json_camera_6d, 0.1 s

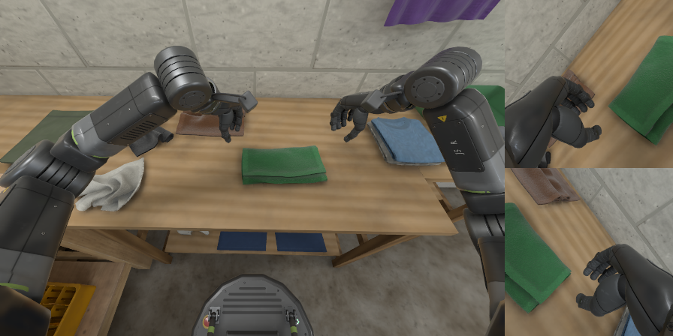R 243 -99 504, 0 59 81, -38 -75 55, 33, tips 15 23 124, 21 70 125, 4 71 125, -12 71 122, -27 73 109. L -56 -97 503, 0 59 81, -36 75 -55, 32, tips 15 -24 125, 21 -70 126, 4 -70 125, -12 -71 121, -27 -73 110. Base. Head 0 46. Camera 1272, 0 -59 -81
{"right": {"position": [0.243, -0.099, 0.504], "rotation": [-0.926, 0.304, -0.224, -0.377, -0.746, 0.548], "gripper": 0.033, "thumb": [0.015, 0.023, 0.124], "index": [0.021, 0.070, 0.125], "middle": [0.004, 0.071, 0.125], "ring": [-0.012, 0.071, 0.122], "little": [-0.027, 0.073, 0.109]}, "left": {"position": [-0.056, -0.097, 0.503], "rotation": [0.934, 0.288, -0.213, -0.358, 0.755, -0.550], "gripper": 0.032, "thumb": [0.015, -0.024, 0.125], "index": [0.021, -0.070, 0.126], "middle": [0.004, -0.070, 0.125], "ring": [-0.012, -0.071, 0.121], "little": [-0.027, -0.073, 0.110]}, "base": [0.000, 0.000, 0.000], "head": [0.001, 0.799]}

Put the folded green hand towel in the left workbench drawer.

{"right": {"position": [0.228, -0.104, 0.517], "rotation": [-0.926, 0.306, -0.221, -0.377, -0.739, 0.558], "gripper": 0.055, "thumb": [0.015, 0.011, 0.124], "index": [0.021, 0.082, 0.125], "middle": [0.004, 0.083, 0.125], "ring": [-0.012, 0.083, 0.122], "little": [-0.027, 0.082, 0.109]}, "left": {"position": [-0.041, -0.101, 0.514], "rotation": [0.933, 0.287, -0.216, -0.359, 0.749, -0.558], "gripper": 0.054, "thumb": [0.015, -0.012, 0.125], "index": [0.021, -0.082, 0.126], "middle": [0.004, -0.082, 0.125], "ring": [-0.012, -0.083, 0.121], "little": [-0.027, -0.085, 0.110]}, "base": [0.000, 0.000, 0.000], "head": [-0.002, 0.798]}
